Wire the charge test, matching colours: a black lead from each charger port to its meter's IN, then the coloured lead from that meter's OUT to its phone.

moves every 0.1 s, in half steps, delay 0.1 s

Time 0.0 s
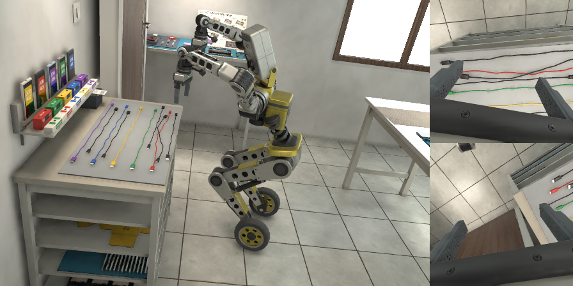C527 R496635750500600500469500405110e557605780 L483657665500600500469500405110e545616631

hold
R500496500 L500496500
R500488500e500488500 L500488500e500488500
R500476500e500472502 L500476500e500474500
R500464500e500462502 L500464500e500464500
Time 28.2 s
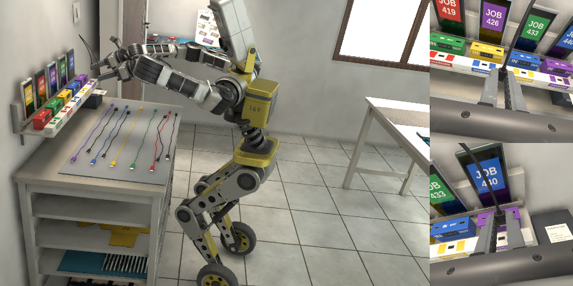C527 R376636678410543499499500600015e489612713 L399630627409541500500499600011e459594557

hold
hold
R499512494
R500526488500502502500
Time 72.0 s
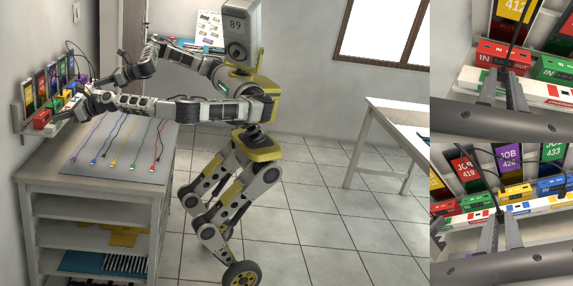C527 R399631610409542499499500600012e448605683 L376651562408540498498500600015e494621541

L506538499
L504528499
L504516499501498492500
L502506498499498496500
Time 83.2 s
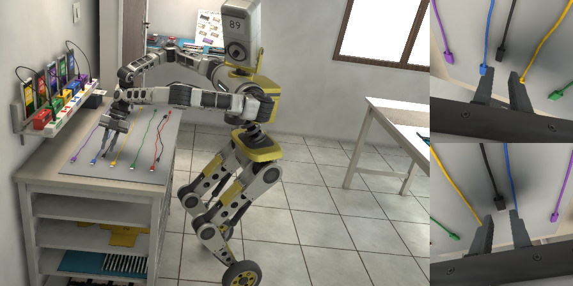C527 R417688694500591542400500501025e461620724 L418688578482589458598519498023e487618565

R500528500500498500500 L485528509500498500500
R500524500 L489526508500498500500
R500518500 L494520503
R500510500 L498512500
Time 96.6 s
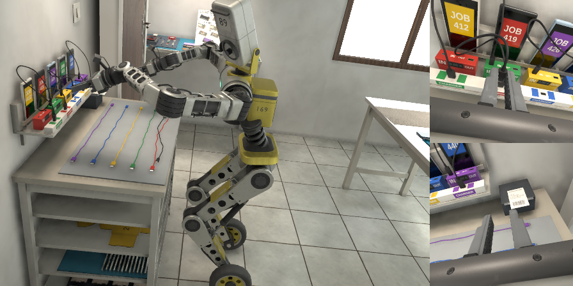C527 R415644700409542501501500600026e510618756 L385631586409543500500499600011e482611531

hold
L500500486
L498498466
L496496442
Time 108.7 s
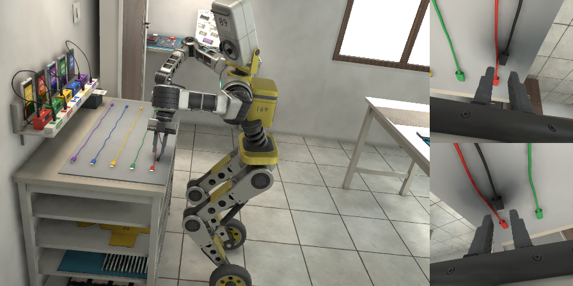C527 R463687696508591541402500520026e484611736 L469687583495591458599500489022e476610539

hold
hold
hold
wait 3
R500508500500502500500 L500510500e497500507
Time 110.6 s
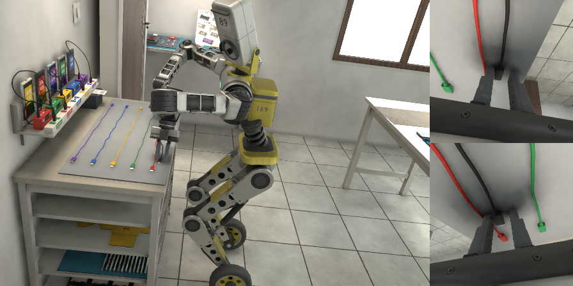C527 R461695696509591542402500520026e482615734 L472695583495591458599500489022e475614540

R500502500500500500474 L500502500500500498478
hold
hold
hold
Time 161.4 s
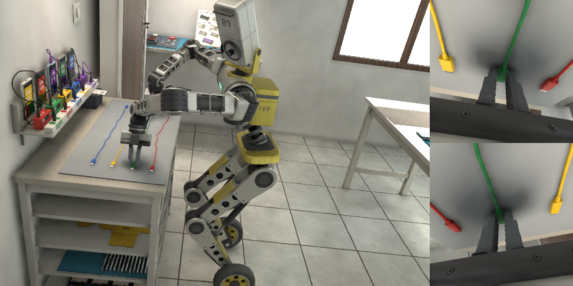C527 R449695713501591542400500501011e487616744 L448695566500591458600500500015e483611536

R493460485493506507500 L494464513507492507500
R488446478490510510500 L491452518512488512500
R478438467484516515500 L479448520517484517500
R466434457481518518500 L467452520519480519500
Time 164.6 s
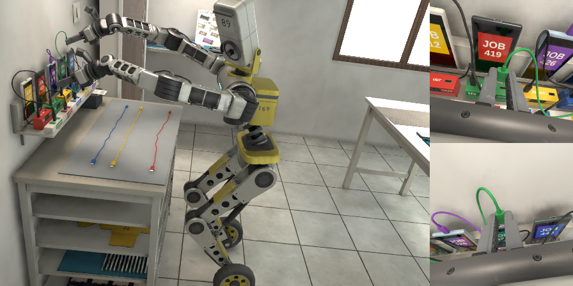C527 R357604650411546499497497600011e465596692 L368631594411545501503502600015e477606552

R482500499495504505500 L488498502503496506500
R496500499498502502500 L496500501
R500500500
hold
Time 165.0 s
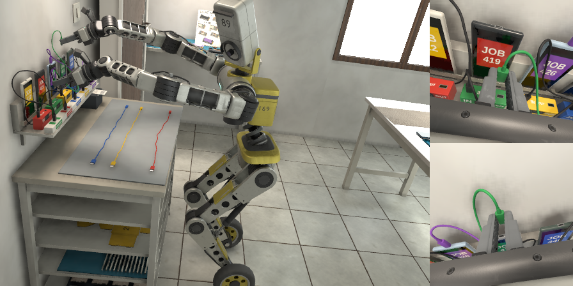C527 R354604650409542500500500600011e464598685 L365630594409542500500500600015e476608555

L500502502
L499512506500498500500
L500526510
L501540516500496500500
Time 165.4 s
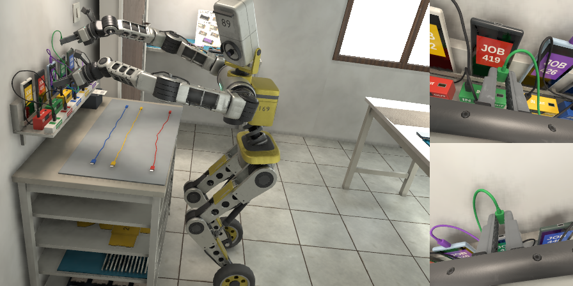C527 R354603650409542500500500600011e464598685 L365632595409542499499500600015e475608556

L499546518
L498540513
L500528502
L502520500
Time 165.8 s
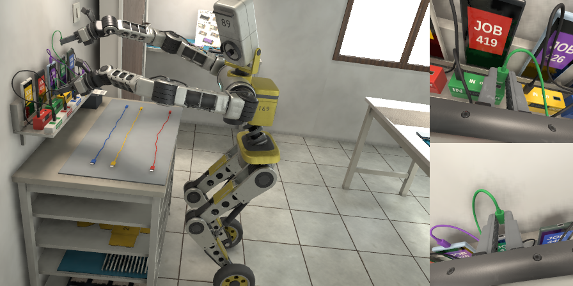C527 R354604650409542500500500600011e464598685 L365642598409542498498500600015e474613558

L500518500
L500518500
L502520500500500498500
L502530500
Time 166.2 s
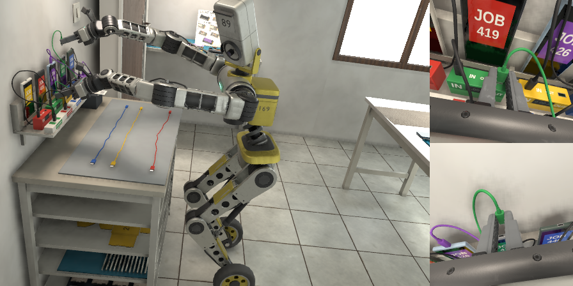C527 R354603650409542500500500600011e464598685 L365644598409541498498500600015e474614558

L504538499501500494500
L504544499500500490500e499504504
L504550501e495506509
hold
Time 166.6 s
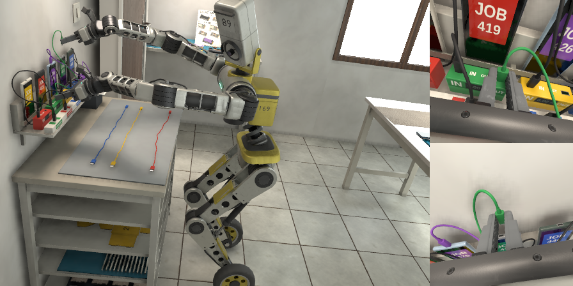C527 R354603650409542500500500600011e464598685 L365646598409541498498500600015e474615558

L504540501
L504530501500500490500
L502516500501500492500
L500508500499500494500
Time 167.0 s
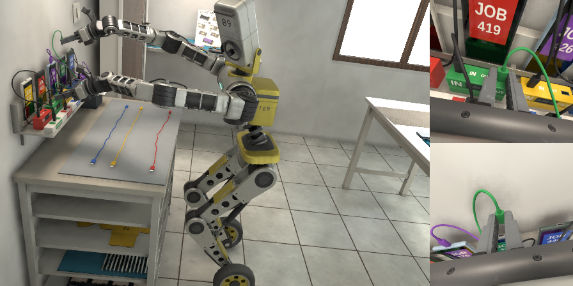C527 R354603650409542500500500600011e464598685 L365646598409541498498500600015e474615558

L500500500499500496500
hold
L500498500500500500500
hold
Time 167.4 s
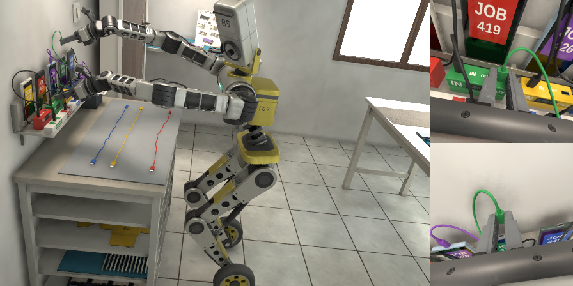C527 R354604650409542500500500600011e464598685 L365646598409542498498500600015e474614558

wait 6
L500498500500500500511
hold
hold
hold
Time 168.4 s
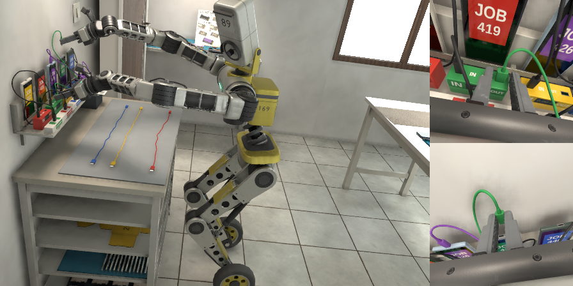C527 R354603650409542500500500600011e464598685 L365645598409542498498500600026e474614558

L506498501
R498502500 L514494502
R498502498 L526488500
L542482499
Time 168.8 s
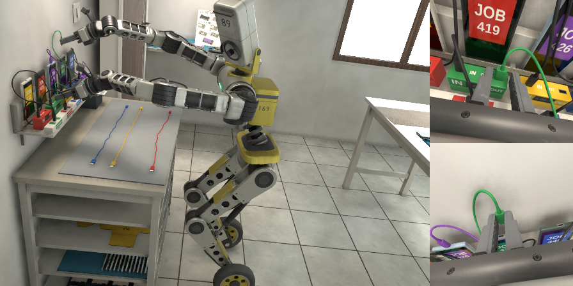C527 R353604650409542500500500600011e464598685 L367644598409542498498500600026e475613555

R500502498 L559480500
L571484500500498500500
L581492498e524478453
R500500500 L588498495500498500500e528480451
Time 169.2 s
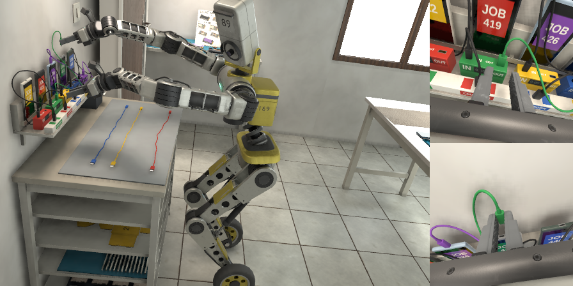C527 R353604650409542500500500600011e464598685 L381641598409542497497500600026e479608545

L588504483e531490446
L577506463e537496441
L565508440500498498500e545500433
L556508423e555504430
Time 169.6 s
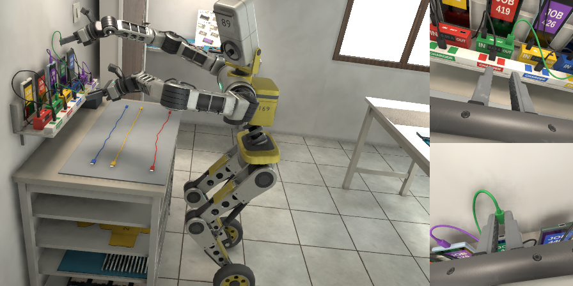C527 R353604650409542500500500600011e464598685 L399641592409542497496500600026e488607531

L550508412500498500500e565506428
L548510411500498500500
L548508413
L548508413500498500500
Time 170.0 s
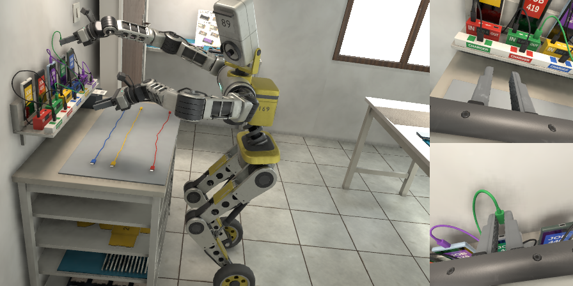C527 R353604649409542500500500600011e464599685 L411643573409542495495500600026e504610516

L546508413500496500500
L545508417e584516457
L537506433
L526504453
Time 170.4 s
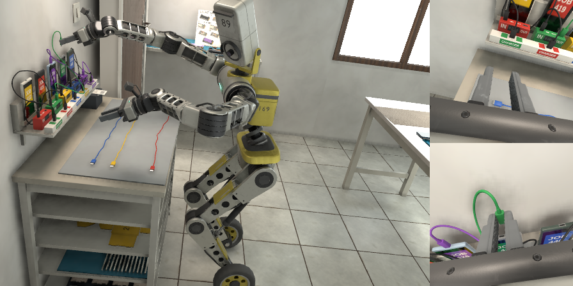C527 R353604650409542500500500600011e464598685 L421644555409542494493500600026e522614506

L514502473
L504500489
hold
hold
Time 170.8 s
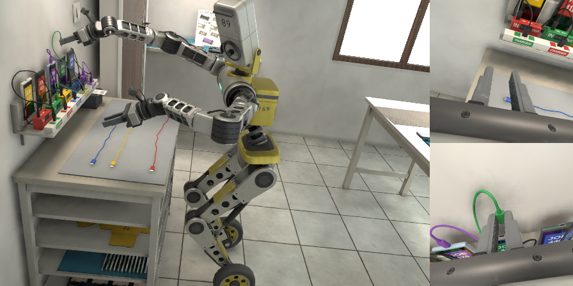C527 R353604650409542500500500600011e464598685 L424645550409542494493500600026e526615504

hold
hold
L500502500
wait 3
R501512494500498500500
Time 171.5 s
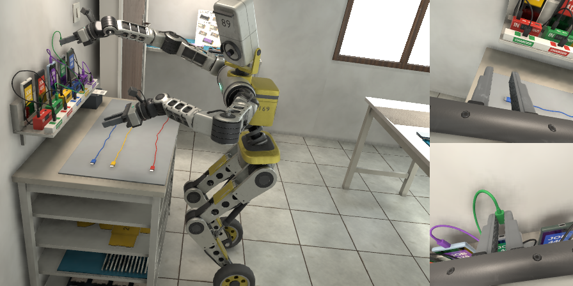C527 R353604650409542500500500600011e464598685 L424645550410542494493500600026e526615504

R502522487
R502530487
R502532487
R501528494
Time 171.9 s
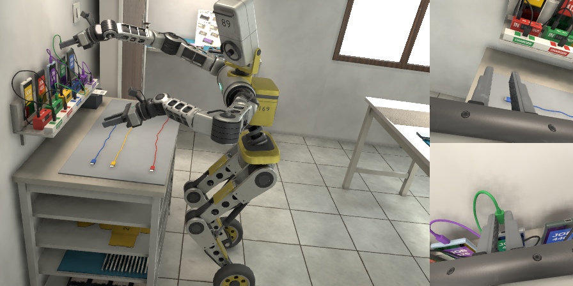C527 R354608648409542499499500600011e463600686 L424645550410542494493500600026e526615504

R500522498
R500518500e499500504
R500516500e498498502
R500516502
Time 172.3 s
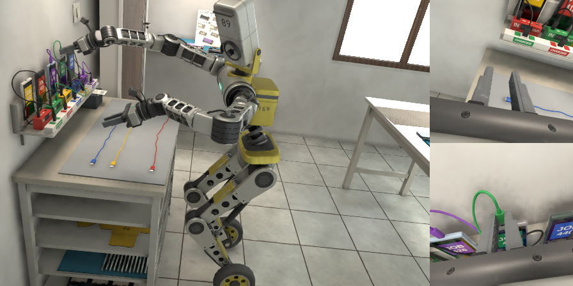C527 R353614647409542499499500600011e463601687 L424645550410542494493500600026e526615504

R502522502499500496500
R502530500
R502536500501500494500
R502538500501500492500
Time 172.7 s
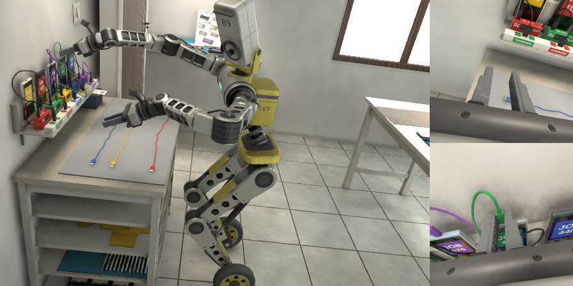C527 R353616647409541499499501600011e462602688 L424645550409542494493500600026e526615504

R502544500 L498502500
R502544500502502487500
R502540500502502487500
R502528500500500490500
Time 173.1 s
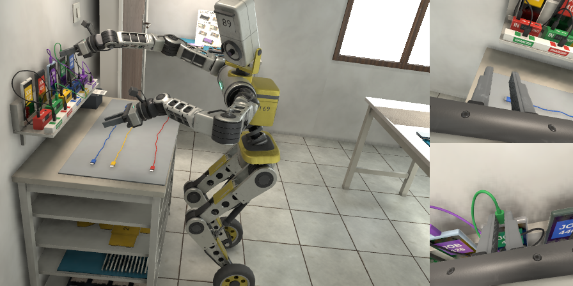C527 R354616647408540499499500600011e462602688 L424645550409542494493500600026e526615504

R500516500501500492500
R500508500501500494500
R500500500
hold
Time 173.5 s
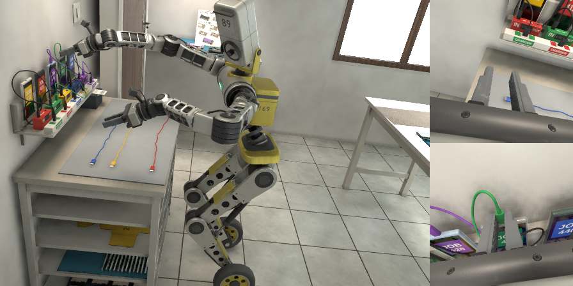C527 R353616647409541499499500600011e462602688 L424645550410542494493500600026e526616504

hold
R502500500500502500511
hold
R500498500
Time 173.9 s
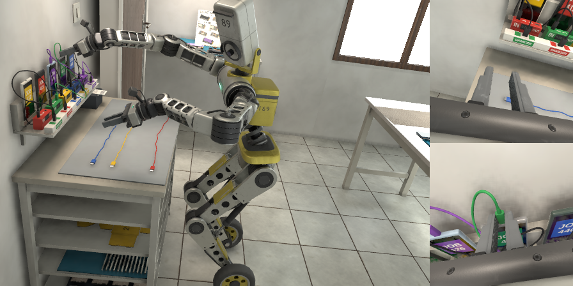C527 R353616647410543499499500600023e462602687 L424645550410542494493500600026e526615504

hold
R502500500
R510496500 L504504501497502496500
R520490501 L509508505493506493500
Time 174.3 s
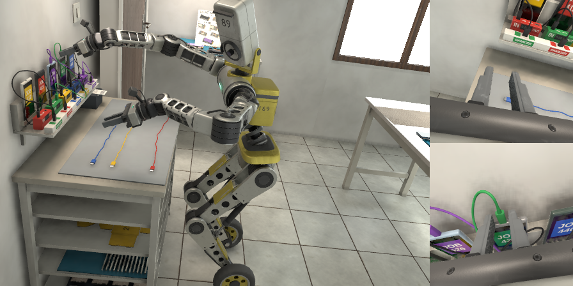C527 R354615647410543499499500600022e463602687 L424645550410542494493500600026e526615504

R539484501504498499500 L516514509488512488500
R554480505505494495500 L520520513483518483500
R565484515510488488500 L525522514481520481500
R571492526515484483500 L527526514480520479500
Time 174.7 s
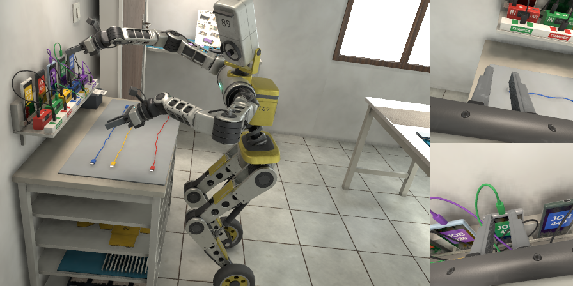C527 R364612647411545498496497600022e466596699 L427648552414551498504511599026e527615504

R575500538519482481500 L527526514480520479500
R578506543521480478500 L527524514480522479500
R579510547522478476500e536482567 L529524513480522479500
R579516547522478476500 L529524513480522479500
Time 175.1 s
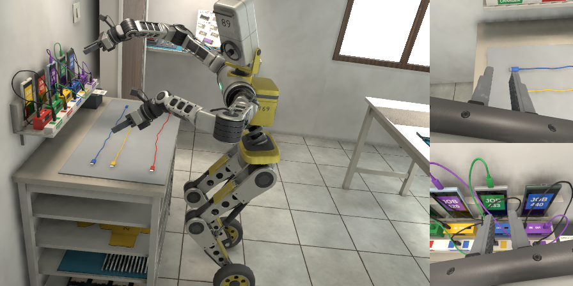C527 R380612656419558493481484597022e473592715 L434654555424564503523523595026e528613504

R575530546522478476500 L527524514480522479500
R570544543522478476500 L526524512480520479500
R568552541522478476500 L528524509480520479500e489484506
R566558540522478476500 L528524511480520477500e481480509
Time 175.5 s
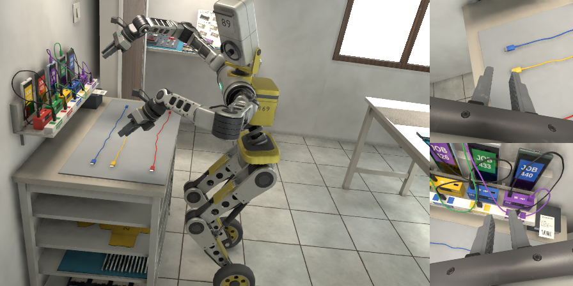C527 R395618665430571492464474590022e478592725 L439658558434575504540531586026e526612505

R564562540522478476500 L528524511480520479500e481482509
R564564542522478476500 L528524511480522479500
R566562541520478476500 L528522511480522479500
R566560540521478478500 L528522509480520479500
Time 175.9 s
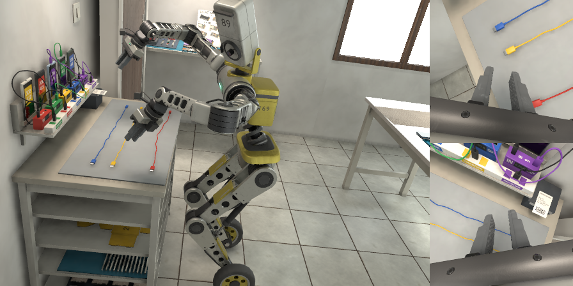C527 R411633675446584495442468575022e485597736 L446664561449586501561535571026e521607507

R566560540523478478500 L528524509480520479500
R566560541522480476500e522512525 L528522509480522479500
R564560542522480476500 L528522509480522479500
R564558542523478478500 L528522509480520479500
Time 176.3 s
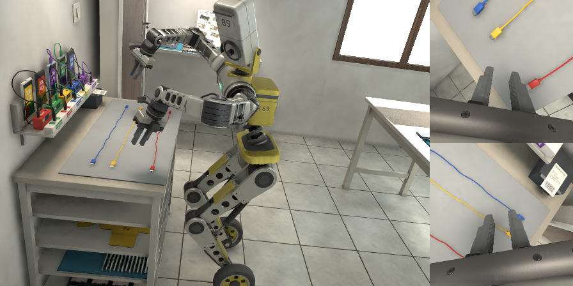C527 R426646684462592502426468559022e490601742 L453669563463593494577534554026e515604510

R564558542523478478500 L528522509480520479500
R564558544521480478500 L528520507480520479500
R564558544520480476500 L525522506480520479500
R564556544522478476500 L523524506480522479500
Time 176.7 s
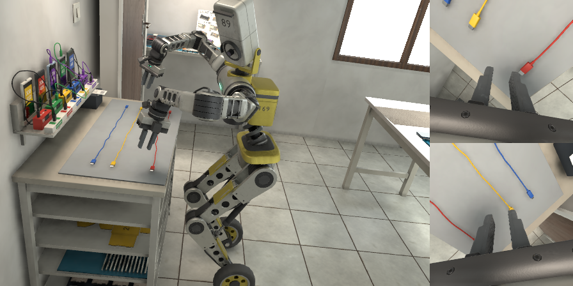C527 R439657692474596511414472542022e493605746 L458673564475596486588528539026e510602514

R564556542523478478500 L519528505480522479500
R564556542523480478500e516514513 L517530503480520479500e457490536
R562558542523480478500 L514530502480520479500
R560560541521478478500 L513528502480522479500
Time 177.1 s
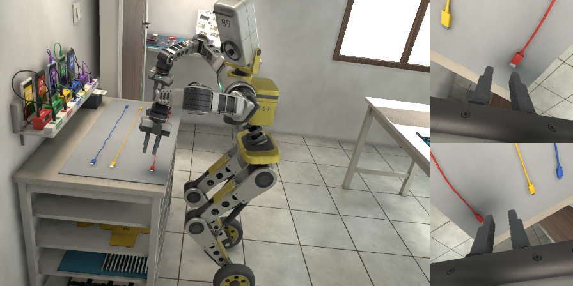C527 R453670702488596524404482523022e497609749 L463679565488596474596518520026e501601520

R555562537521480478500 L514528502481520481500
R548558532519482481500 L512526500483518483500
R535544525516486485500 L508520501487514486500
R521528517510492490500 L506512501490510491500
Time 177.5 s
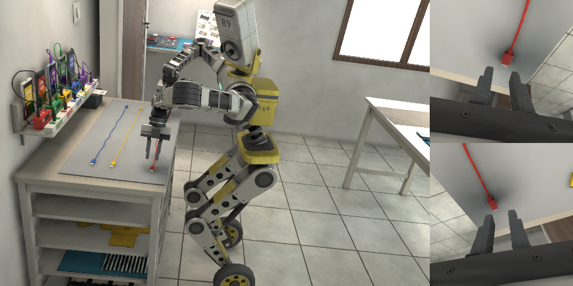C527 R465683710498592538400496506022e498614751 L465685566497592461600505503026e493601528

R509512507503496495500 L502506500
L500502500500500498500
R500500500500500500500
hold
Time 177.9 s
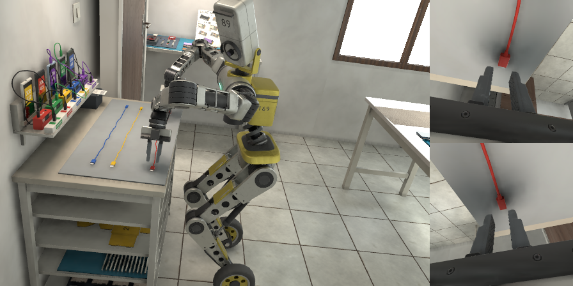C527 R468687712501591542400500502022e497615751 L466687566499591458600500498026e490602531

L500502500
R498508500 L502508500
R498516500 L502516500
R498524500500498500500 L502524500500498500500
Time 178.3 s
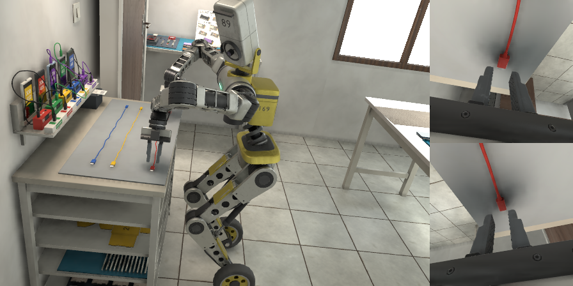C527 R468689712501591542400500502022e497616750 L467689566499591458600500499026e490603531

R498528502e496516499 L500528500e492524499
R498524502 L500526500e493530497
R500518500 L500518500e499526492
R500510500 L500510500
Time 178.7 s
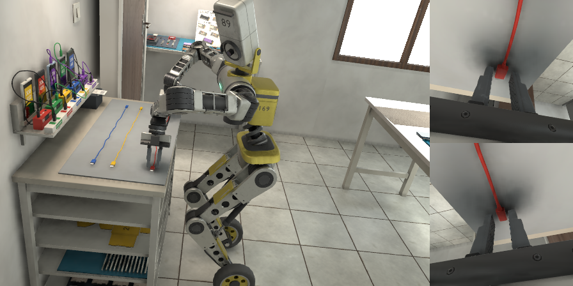C527 R467694713501591542400500501022e496618750 L467694566500591458600500499026e488607531

R500506500 L500506500
hold
hold
R500502500500500500478 L500502500500500500474
hold
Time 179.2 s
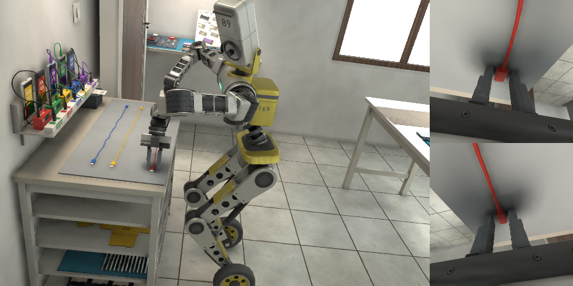C527 R467695713500590543400500501022e496618750 L467695566500590457600500499026e488609530

hold
hold
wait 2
R500494498498502500500 L498492502502498502500
R499482492496502503500 L497480507503498504500
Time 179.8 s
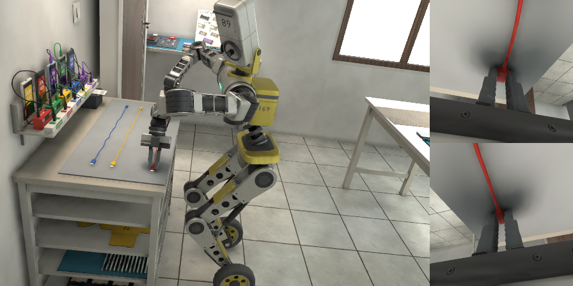C527 R467694712501591542400500501011e496618750 L467694566500591458600500500015e488609530

R495464483493506507500 L494464511507494507500
R489452473490512510500 L486452513512488510500
R479452461484516515500 L471450509517482515500
R469456450481518519500 L457452507519480519500
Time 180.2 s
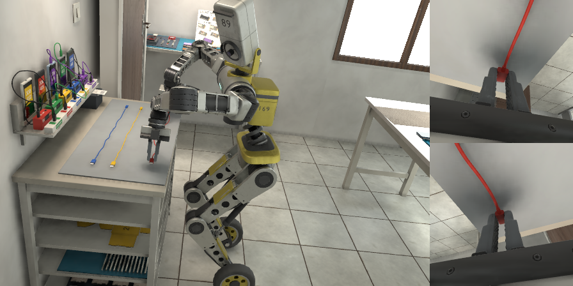C527 R465685707496594535401492510011e497616751 L463685568495594466599508509015e493605526

R462458444479520520500 L446454505520480521500
R457460440479522520500 L441456502520480521500
R457462440479522522500e476476480 L441458500522478521500
R457462440479520522500 L441458500522478521500
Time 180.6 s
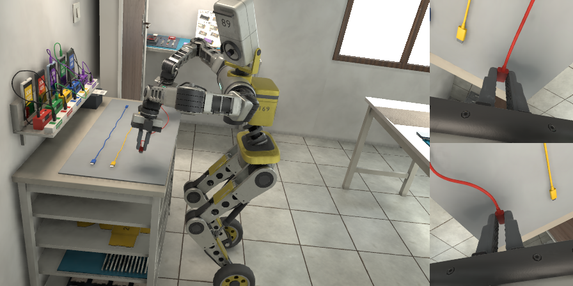C527 R456676694486597521406480528011e493612747 L451675569485597479594521527015e498603522

R457460440479520522500 L439456500520480523500
R457460440479520522500 L439454500520480523500e513494492
R457460440479520522500 L439454500520480521500e510490496
R455460441479520520500 L439454500522480521500
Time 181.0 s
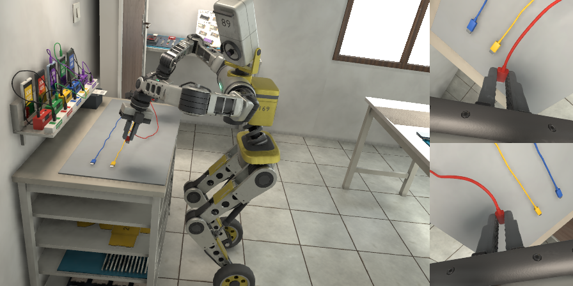C527 R448668682474596511414472543011e489609744 L439666569473596489585529543015e500603520

R455460441477520520500 L439454500522478521500
R455458441479520522500 L439456498520478521500
R458458442479520522500 L439456498520480523500
R458458442479522522500 L439454498520480523500
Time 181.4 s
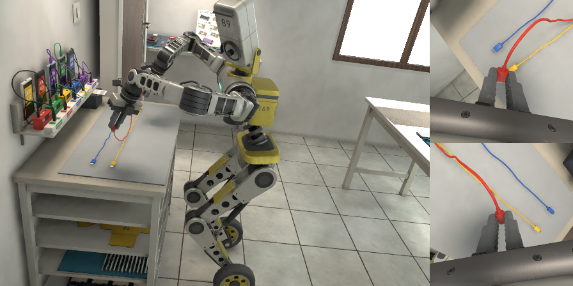C527 R437658667458591500430467563011e482604736 L423655569457590500570533563015e501602520

R458458442479522522500e476478466 L441452498522480521500
R456458443479520522500e477478463 L441454500522480521500
R456456443479520522500 L439454498520478521500
R456456443479520522500 L439452498520478521500
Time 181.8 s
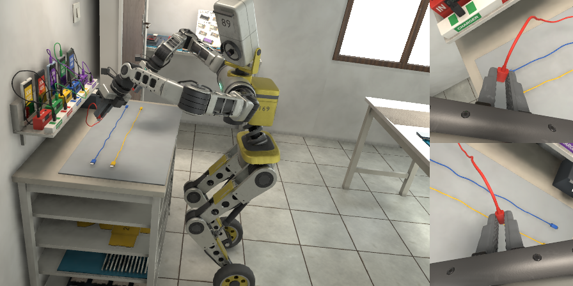C527 R428649656445583495444468577011e477601730 L412646568444583505555532577015e500602521

R456456443477520522500 L441452498522480521500
R458458444477520522500 L440454496520480523500e490494512
R458456444479520522500 L439456498520480523500
R458456444479520522500 L437462499520478521500
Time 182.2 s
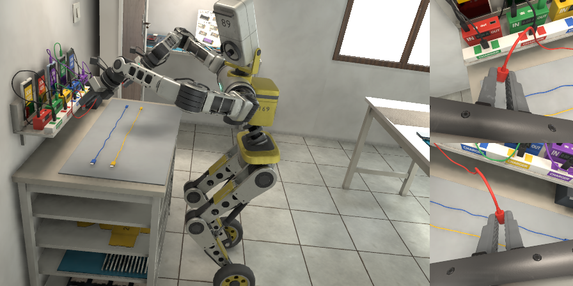C527 R417638642430571492465475590011e471598717 L397634568429570508535526590015e496601525

R458456444479520522500 L433478497522478521500
R456456447479520522500 L428488496522480523500
R458456446479522522500e485486438 L428494496520480523500
R458456446479522522500 L428498496520480521500
